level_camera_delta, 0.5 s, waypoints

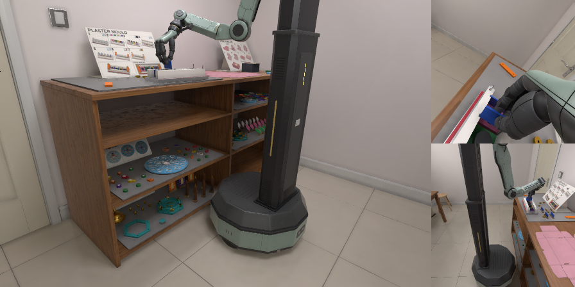R -257 54 1389, 5 99 -12, -72 -5 -70, 0, tips 19 46 148, 31 65 150, 8 65 150, -13 52 67. Base. Camera 1045, 1 35 94, 100 -2 0

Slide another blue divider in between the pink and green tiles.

R501508500500500500501t499508497i498495498m500494497r500500500
